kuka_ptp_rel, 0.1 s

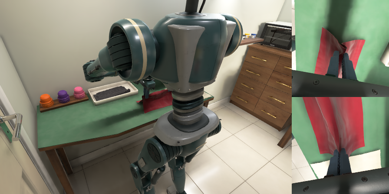R joints 82 52 -122 124 -119 62 -6, 317 -210 825, 2 0 -100, 100 -6 2, 2. L joints 59 11 -94 102 56 -88 1, 324 -30 826, 5 1 -100, 100 -4 5, 9. Torso joints 445. Base. Camera -383 434 1374, 70 -46 -55, -54 -84 2

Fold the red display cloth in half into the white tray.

R: PTP_REL {A1 1.26, A2 0.71, A3 0.71, A4 1.59, A5 0.49, A6 1.19, A7 0.25}
R: GRIP(3.2)
L: PTP_REL {A1 0.88, A2 0.30, A3 0.86, A4 1.28, A5 1.07, A6 -1.15, A7 0.35}
L: GRIP(7.3)
